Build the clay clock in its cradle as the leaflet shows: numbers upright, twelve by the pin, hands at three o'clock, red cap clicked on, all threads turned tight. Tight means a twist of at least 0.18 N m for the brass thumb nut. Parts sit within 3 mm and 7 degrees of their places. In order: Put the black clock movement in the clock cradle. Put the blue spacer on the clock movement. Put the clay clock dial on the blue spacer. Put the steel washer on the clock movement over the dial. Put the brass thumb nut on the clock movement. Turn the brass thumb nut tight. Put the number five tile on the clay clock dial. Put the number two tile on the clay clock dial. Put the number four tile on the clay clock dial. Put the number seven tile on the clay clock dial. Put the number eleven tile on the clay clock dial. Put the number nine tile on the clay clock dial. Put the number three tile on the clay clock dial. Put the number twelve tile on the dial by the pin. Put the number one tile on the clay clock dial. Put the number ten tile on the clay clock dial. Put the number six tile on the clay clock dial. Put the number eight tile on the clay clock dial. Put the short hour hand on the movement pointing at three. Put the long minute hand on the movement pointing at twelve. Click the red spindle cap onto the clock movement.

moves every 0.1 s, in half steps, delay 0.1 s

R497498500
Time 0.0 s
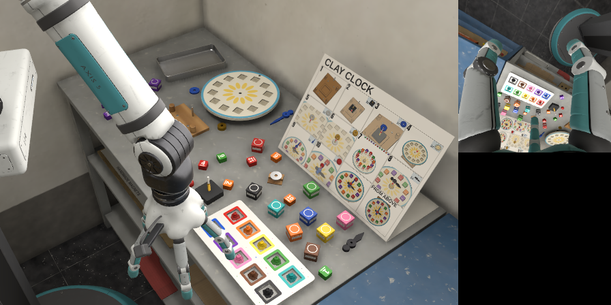C543 R467691401500600500482500598158t500410647i585472647m553573647r447573647l415472647e411549430

Rt500504500i496501500m498497500r502497500l504501500
R498496499t500507500i493502500m496494500r504494500l507502500
R498494499t500510500i491503500m494492500r506492500l509503500
Rt500510500i491503500m494492500r506492500l509503500
Rt500508500i491503500m494492500r506492500l509503500
Rt500506500i490503500m494492500r506492500l510503500
Rt500505500i490504500m494491500r506491500l510504500
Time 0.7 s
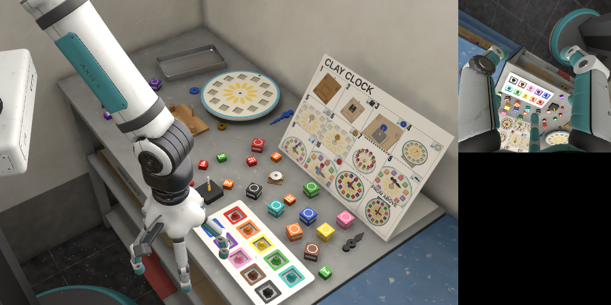C543 R467690401500600500482500598136t500424647i572476647m545561647r455561647l428476647e410548430

Rt500506500i490504500m494491500r506491500l510504500
Rt500507500i490503500m494491500r506491500l510503500
R496498502t500507500i489503500m493491500r507491500l511503500
Rt500508500i489503500m493492500r507492500l511503500
Rt500508500i496501500m497497500r503497500l504501500
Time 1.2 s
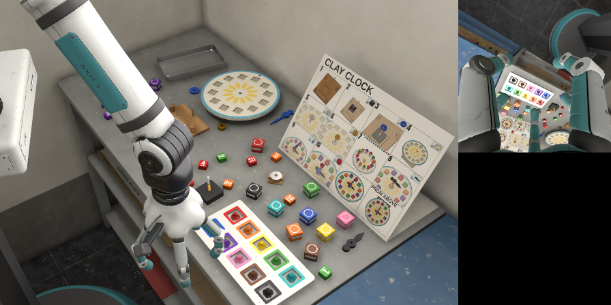C543 R467690401500600500482500598107t500434647i557481647m535548647r465548647l443481647e410548430

Rt500509500i496501500m498497500r502497500l504501500
R498498499t500508500
Rt500504499i489504498m493490498r507490498l511504498
R497504500i499501500m499499500r501499500l501501500e500506500
R497518500t500503500i499501500m499498500r501498500l501501500e500518500
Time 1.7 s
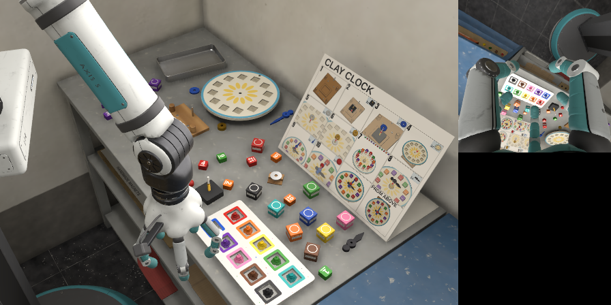C543 R467690401500600500482500598087t500446647i548484647m530541647r470541647l452484647e410548430

R497532500t500502500i504499500m503503500r497503500l496499500e500532500
R498542499m502502500r498502500e501542498
R498550499i502499500l498499500e505546497
R497546500e504544498
R497540500e500540500
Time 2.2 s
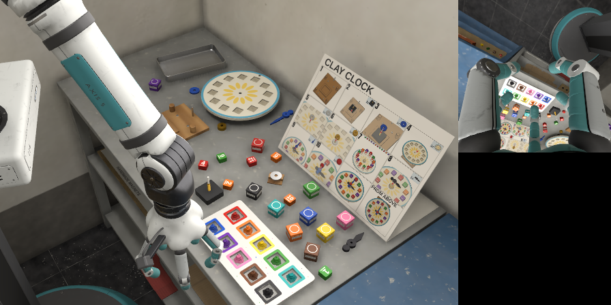C543 R467700401500600500482500598087t500448646i549484646m530541647r470541647l451484646e411557430

R497538500e499540502
R497538500e499542502
R497542500e500544500
R497542500e500544500
R498542499e500542500
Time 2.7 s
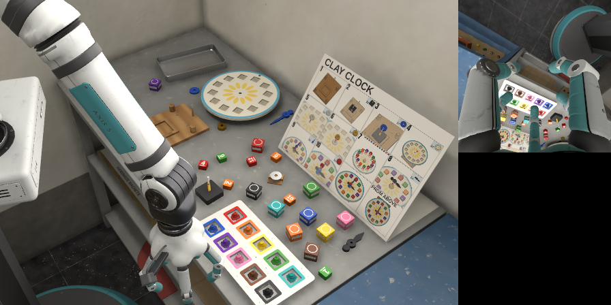C543 R467711401500600500482500598087t500448646i549484646m531542647r469542647l451484646e411569430

R498540499e500542500
R497538500e499540502
R499538502e499540502
R499534502e496540502
R498528499e492536504
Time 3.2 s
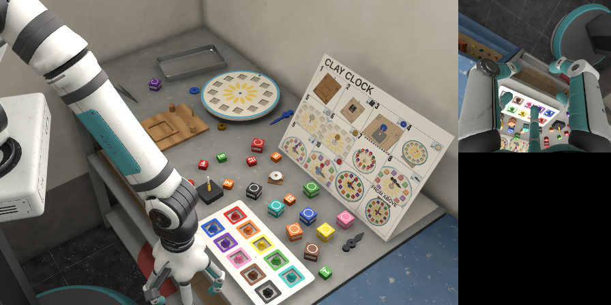C543 R467723401500600500482500598087t500448646i549484646m531542647r469542647l451484646e411580430

R498514499e493522502
hold
hold
hold
hold
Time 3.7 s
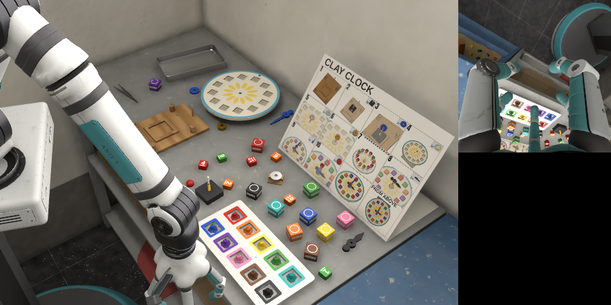C543 R467726401500600500482500598087t500448646i549484646m531542647r469542647l451484646e410585430

R497500500
R498500512500508500500
R501500531500524500500
R504498557500544500500
R506498579500562500500
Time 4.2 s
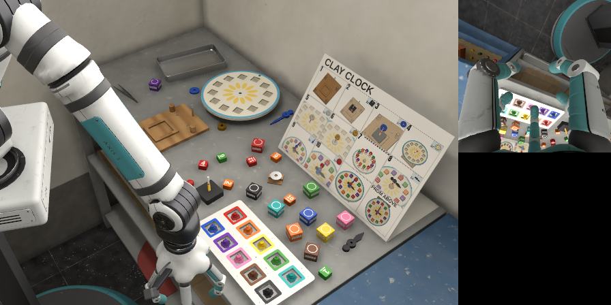C543 R467727406500600500494500600087t500448646i549484646m531542647r469542647l451484646e410584431

R508498593500574500500
R507498597500578500500
R507500597501580498500
R507500597501580498500
R508498599501580498500
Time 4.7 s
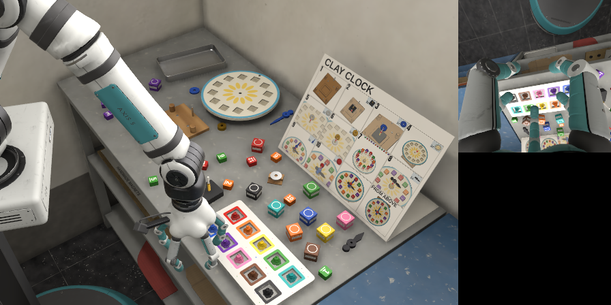C543 R470727431500600500559500580087t500448646i549484646m531542647r469542647l451484646e410582442

R508498599501580498500
R508500599503580500500
R507500597503582500500
R507498597502582501500
R508498599502580501500
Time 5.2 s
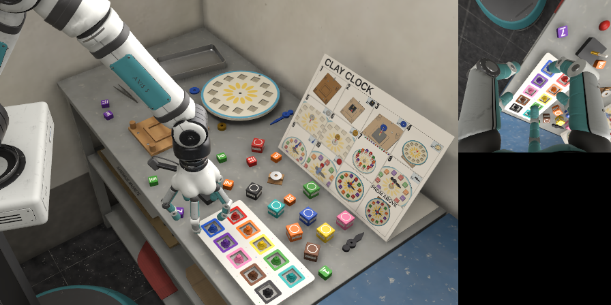C543 R472727458500600499598500519087t500448646i549484646m531542647r469542647l451484646e411582453

R510498597501580498500
R508500596501580498500
R508502593503578500500
R507506587503574500500
R505516573501562498500
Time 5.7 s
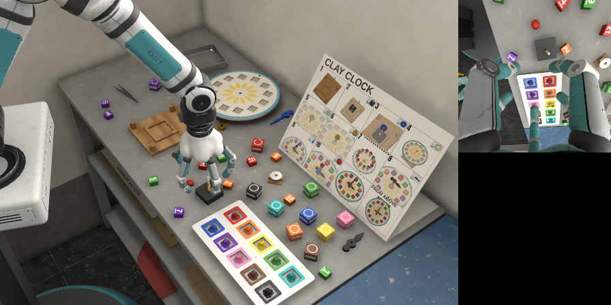C543 R475727484500600499586500449087t500448646i549484646m531542647r469542647l451484646e413585465

R504526559501550498500
R503534535503532500500
R500534516503516500500
R500520503
hold
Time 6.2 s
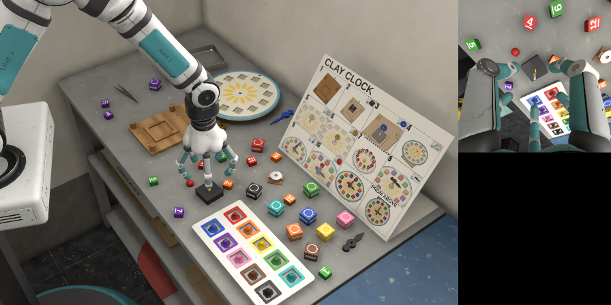C543 R476735496500600500565500424087t500448646i549484647m531542647r469542647l451484646e419590472

R498498499500500500500
hold
hold
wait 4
R498498496
R499498494
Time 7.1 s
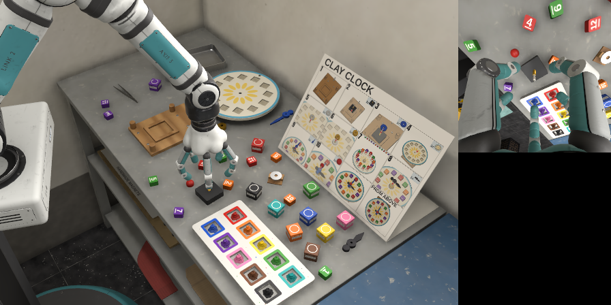C543 R476735496500600500565500424087t500448646i549484647m531542647r469542647l451484646e419591473

hold
hold
R498498499
R498494499
R498480496
R498462493
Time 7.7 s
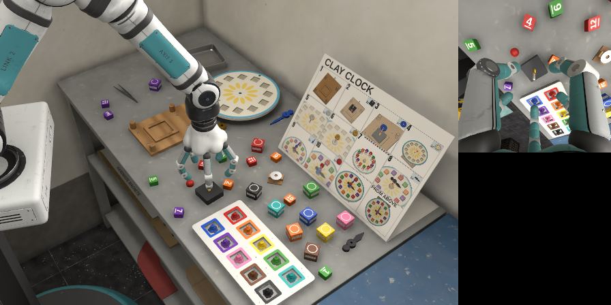C543 R476735495500600500565500424087t500448646i549484646m531542647r469542647l451484646e419591473

R498446486
R500440477
R502450466
R501466457
R502480458
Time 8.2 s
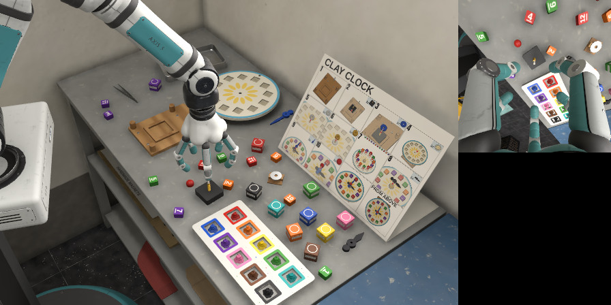C543 R476722490500600500565500424087t500448646i549484646m531542647r469542647l451484646e412584468

R502490466
R501496480
hold
hold
hold
hold
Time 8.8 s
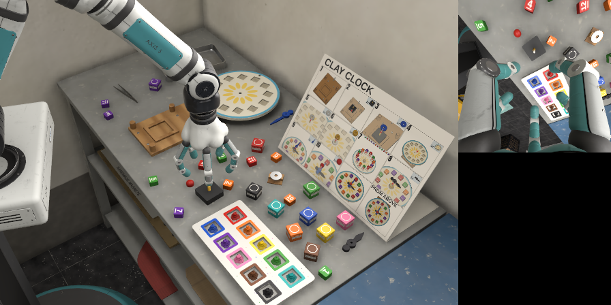C543 R477720484500600500565500424087t500448646i549484647m531542647r469542647l451484646e410583464

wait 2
R498502516500502500500
R495506535
R495522547500504500500
R495538547
R495550535
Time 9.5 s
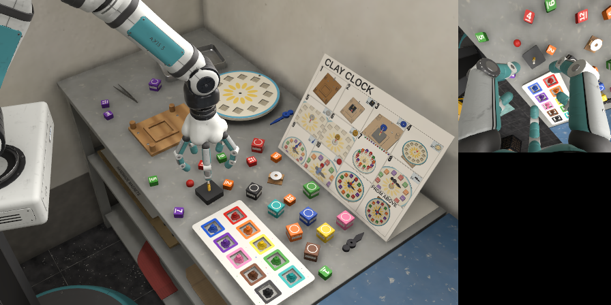C543 R476724492500600500563500422087t500448646i549484647m531542647r469542647l451484646e412584468

R497550520501502498500
R498542506
R497532500
R498516499
R498504499
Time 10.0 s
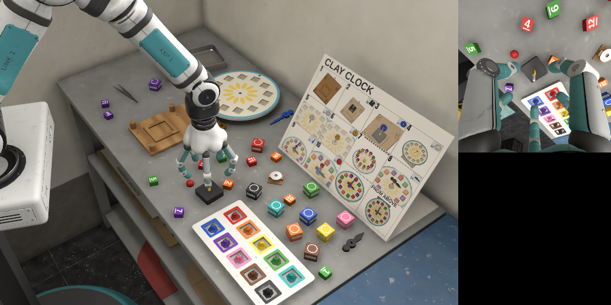C543 R476735496500600500562500421087t500448646i549484647m531542647r469542647l451484646e419591473

hold
hold
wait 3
R498514499t500501500i499500500m499500500r501500500l501500500
R498530499
R498544499500502500500
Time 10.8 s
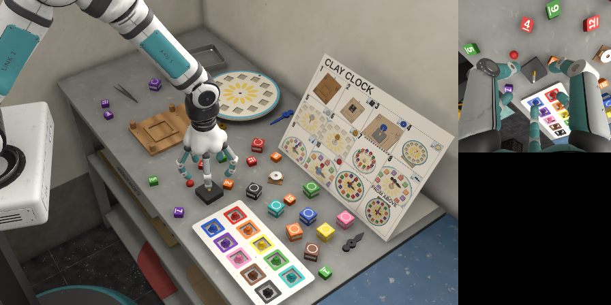C543 R476737496500600500562500421087t500448646i549484646m530542647r470542647l451484646e420592473

R500550500
R499550502
R498544499
R497536498
R498526499t500501500i499501500m499498500r501498500l501501500
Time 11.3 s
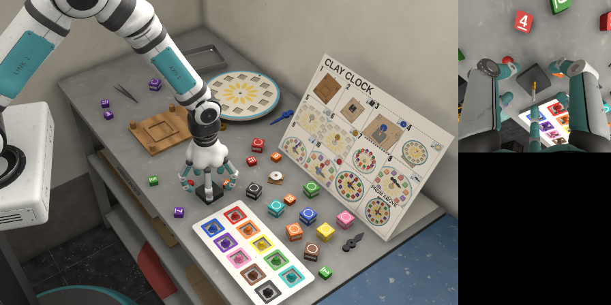C543 R476750497500600500561500421086t500449646i549484647m530542647r470542647l451484647e427599477

R498514499t500505500i495502500m497496500r503496500l505502500
R500504497m497496500r503496500
R500500497t500505500i495502500m497496500r503496500l505502500
R498500499t500505500i495502500m497496500r503496500l505502500
R498500499t500505500i495501500m497496500r503496500l505501500
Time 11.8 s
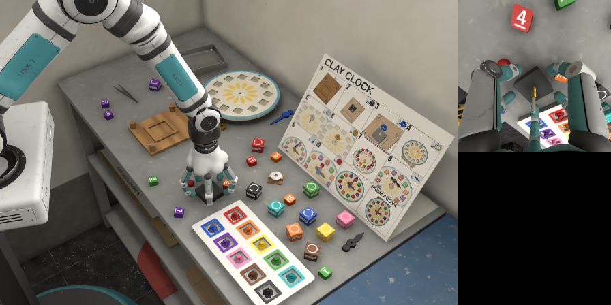C543 R476754497500600500561500421077t500454646i544486647m527538647r473538647l456486647e430602478

Rt500505500i495501500m497496500r503496500l505501500
Rt500505500i495501500m497496500r503496500l505501500
Rt500505500i495502500m497496500r503496500l505502500
Rt500505500i495502500m497496500r503496500l505502500
Rt500502500i495502500m497496500r503496500l505502500
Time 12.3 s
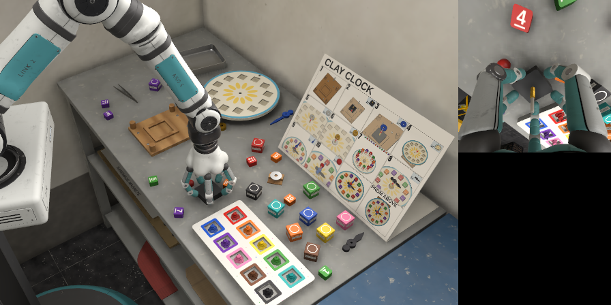C543 R476754497500600500561500421062t500462646i537488647m523532647r477532647l463488647e430602478

Rt500499500i495502500m500499500r499500500l499500500
Ri495502500m501500500l499500500
Rt500505499i496501499m497495498r503494498l506502498
Rt500510497i489504495m492488495r508488495l514505495
Rt500515495i483506492m488483492r512483492l521507492
Rt500512495i485505493m491486494r509486494l517505493
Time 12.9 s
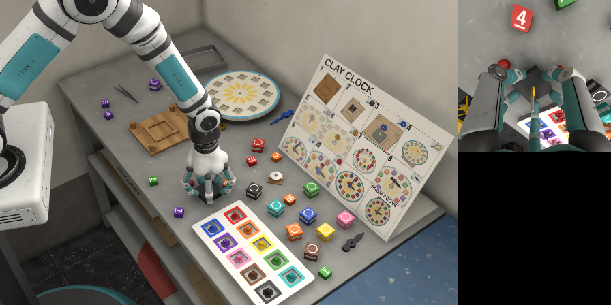C543 R476754497500600500561500421056t500463647i532490647m520529646r479530646l465489647e430602478

Rt500507498i492502497m496492497r504492497l510503497
Ri491502496m497492497r503491497l511503496
R498500499t500506498i490503496m497491497l513504496
R496484502i489503495m496490496r504489496l514504495
R491464511500502500500t500508497i487504494m495489495r505489495l515504494
R477450535t500509496i486504494m495489495r505488495l516504493
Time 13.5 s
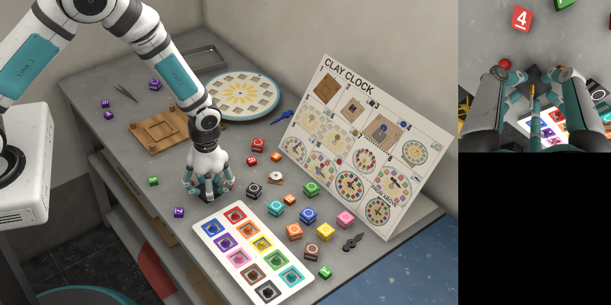C543 R476752497500600500561500421046t500467646i530491645m516526645r484526645l468490646e429601477

R461452561
R450470585500502500500
R442488599t500508497i485501494r501498499l517501493
R438496604502504501500t500505499
R438496604t500503499m500499500
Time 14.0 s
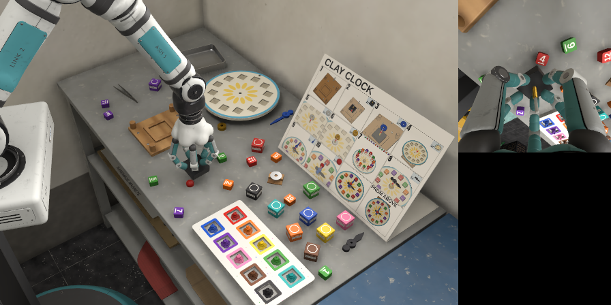C543 R465744515500600499560499420026t500474643i530495645m511516640r489515640l468494645e419595485

R441498604500504500500
R441498604
R442498595502502501500
R447500586503502500500
R456502575503502500500t500504499i487502495m497497499r503497499l513502495
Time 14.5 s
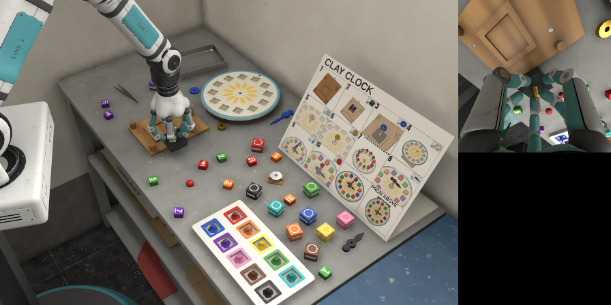C543 R449743543500600499557499418024t500476642i524495643m511515640r489515640l474494643e410598499

R463504563502502501500t500504499i494501498l506502499
R474506538t500493505i510496507m506508507r494508507l489496508
R489504514t500494505i509497508m505507507r495507507l490497508
Rt500497504i506498506m503504505r497504505l495498505
Rt500503501i499501502m499499502r501499502l502501502
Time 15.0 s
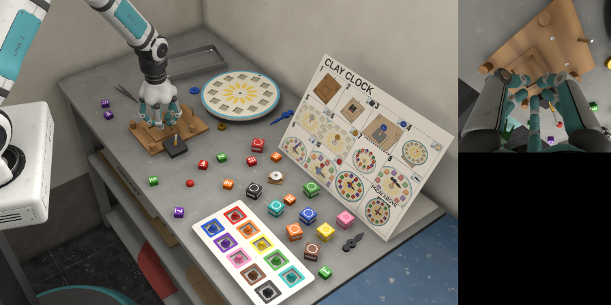C543 R441745557500600500556500417032t500474645i521493645m513519645r487519645l478493645e406601506

R498496499500500500500t500498500i506498500m503504500r497504500l496499500
R498488499t500493500i510497500m505507500r495507500l491497500
R498478499t500489500i512496500m507510500r493510500l488496500
R498474496t500489500i512496500m507510500r493510500l488496500
R497474498t500489500i511496500m507510500r493510500l488496500
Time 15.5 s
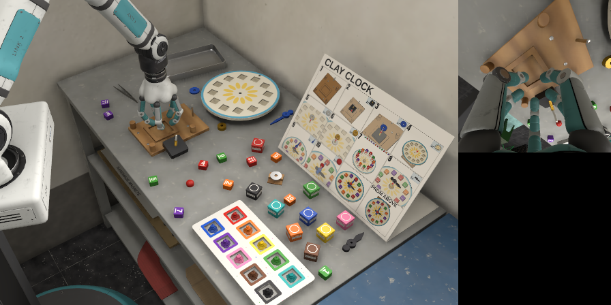C543 R441743557500600500556500417046t500468647i529490647m518525646r482525646l471490646e405600506

R498474499t500489500i511496500m507510500r493510500l489496500
R498474499t500489500i511497500m507510500r493510500l489496500
R500474497t500491500i510497500m506508500r494508500l490497500
R500474497
R498474499
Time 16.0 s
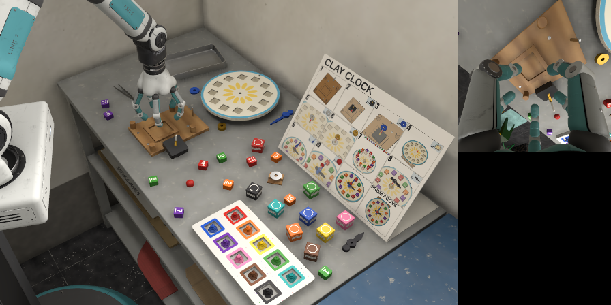C543 R441736557500600500556500417081t500451647i546485647m528539647r472539646l454485647e403596503

R498474499
R497474498
R498478496
R500486497
R498494499
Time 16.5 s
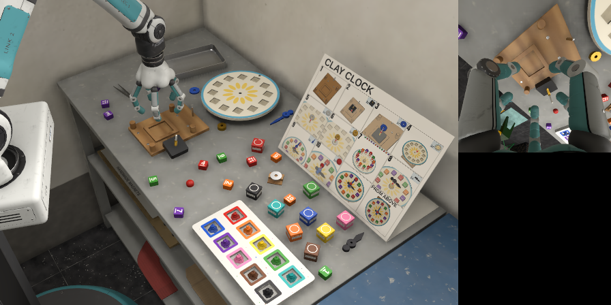C543 R441730557500600500556500417087t500448647i549484647m530542646r470541646l451484647e401593500

hold
R498498499
hold
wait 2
R503498490502484501500t500501500i499500500m500499500r500499500l501500500
R509498482506466502500
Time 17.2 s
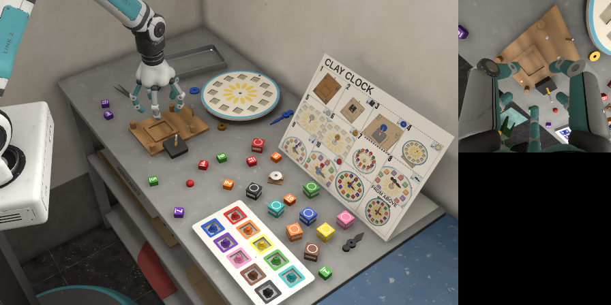C543 R441730557500600500556500417087t500448647i549484647m530542646r470542646l451484647e401593500

R515498471510448503500
R517498465512436504500
R520496462513430503500
R520496465514428501500
R519498464516430500500
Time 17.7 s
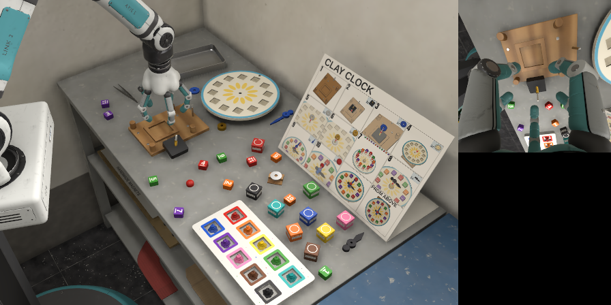C543 R446730550495600507588508453085t500449647i548484647m530541646r470541646l451484647e404591494

R520500465516430500500
R519500464517430498500
R519500464518430497500
R520502465518432494500
R516510470516440492500
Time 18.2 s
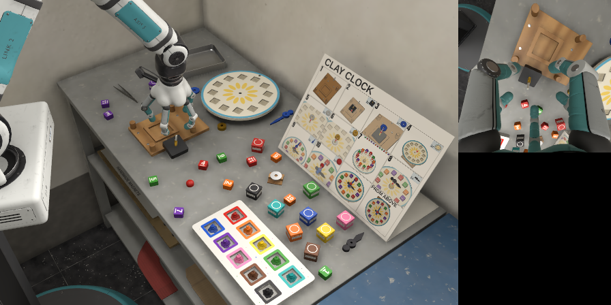C543 R451730542488598517598509517085t500449647i548484647m530541646r470541646l451484647e409590488

R513518474515450494500
R508528481510466497500
R504530488504480498500
R501518496
R500504497501498498500
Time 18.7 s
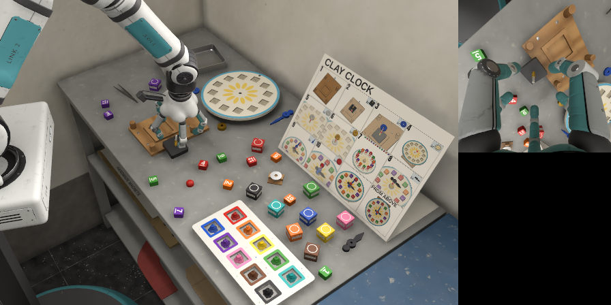C543 R454736536484596522584501554085t500449647i548484647m530541646r470541646l451484647e415593487

R497498498
hold
R498498499
hold
hold
hold
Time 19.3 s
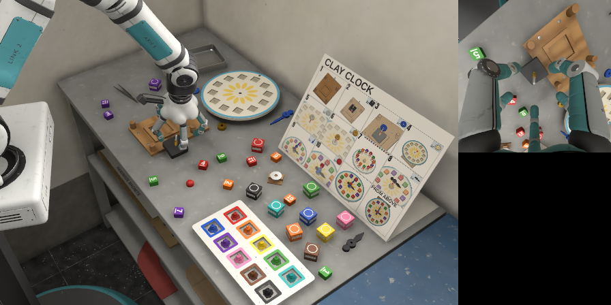C543 R454737536485596523584501555085t500449647i548484647m530541646r470541646l451484647e415594487

R496520502t500501500i498501500m499499500r501499500l502501500
R491542508t500506499i492503499m495494499r505494499l508503499
R490556513503498500500t500501500i498501500m498499500r501499500l502501500
R490556513i501500500m500501500l499500500
R491550511
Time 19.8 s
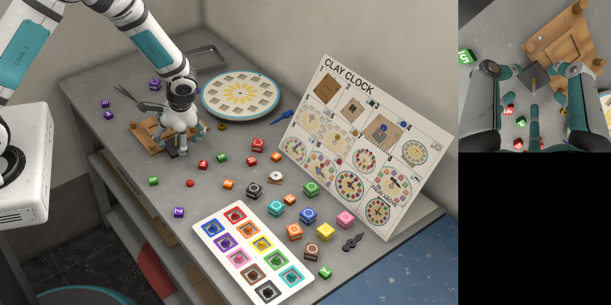C543 R453746539484596523583500556079t500452646i544486646m527538646r472538646l455486646e419598490

R491536508t500502500i498501500m499499500r501499500l502500500
R495518503t500505500i496501500m498496500r503496500l504501500
R498506499i496501500l504501500
R498500499t500505500i496501500m498496500r503497500l504502500
R498500499t500505500i496501500m497497500r503497500l504502500
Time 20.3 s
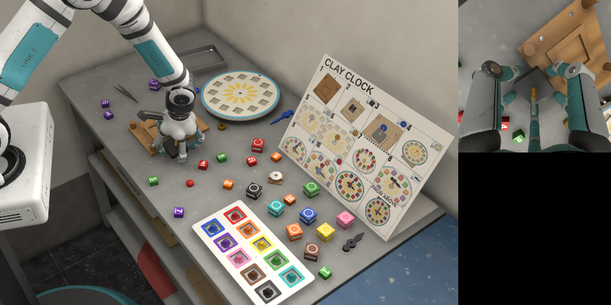C543 R452753540484596523583500556073t500455646i542486646m527536646r474536646l457486646e422604494

Rt500505500i496501500m497497500r502497500l504501500
Rt500505500i496501500m497497500r502496500l504501500
Rt500505500i496502500m498496500r502496500l504501500
Rt500505500i496502500m498496500r502497500l504501500
Rt500499500i496501500m501500500r500501500l504501500
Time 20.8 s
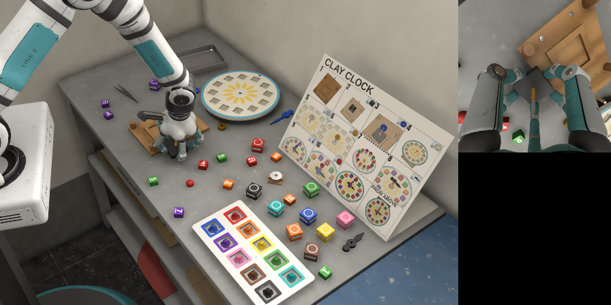C543 R452753540484596524583500556062t500462647i537488646m523532646r477532646l463488646e422604495

Rt500499500i496501500l504501500
Ri500499500l504501500
Rt500506498i494502498m496494498r504494498l505502498
Rt500512496i487504495m491488496r508488496l512504495
Rt500515494i481506492m488484493r511484493l518506492
Rt500514495r510485494l517505493
Ri483505493m491485494
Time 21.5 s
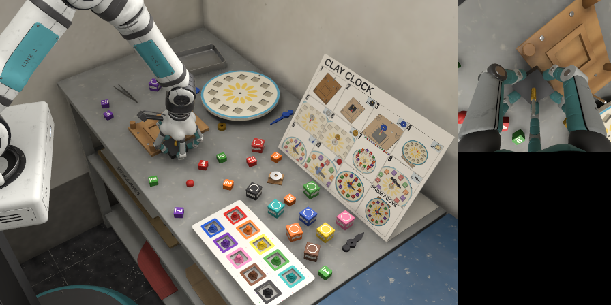C543 R452753540484596524583500556058t500464646i534490646m521530646r479531646l467490646e422604495

hold
hold
R493478505497500498500
R486458517494500495500
R472456542487500490500
R459470564480502487500i483504493m493485494r508485494
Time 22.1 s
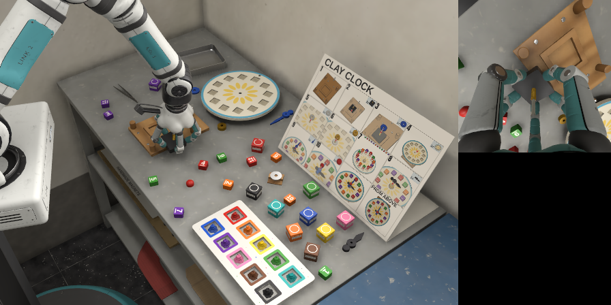C543 R450748543487597520583500556057t500464646i533490646m521530646r479530646l467490646e419601495

R454486574476502486500
R458496569478500485500
R467508551483500489500
R478516534489502491500
R488512516494502495500
